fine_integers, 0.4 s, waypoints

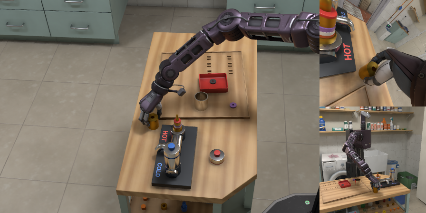R 559 -391 34, 0 0 -100, 96 29 0, 38, tips 13 13 105, 20 64 106, 5 64 105, -8 34 56, -18 33 50. Base. Camera 886 755 1319, -21 -67 -72, -93 35 -6
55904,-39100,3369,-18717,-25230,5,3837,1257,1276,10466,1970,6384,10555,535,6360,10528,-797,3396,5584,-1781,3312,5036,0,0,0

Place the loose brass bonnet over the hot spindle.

55838,-39046,3753,-18716,-25231,5,2178,1358,2230,10346,1999,5884,10511,545,5920,10354,-797,3396,5284,-1691,3315,4753,1,6,0
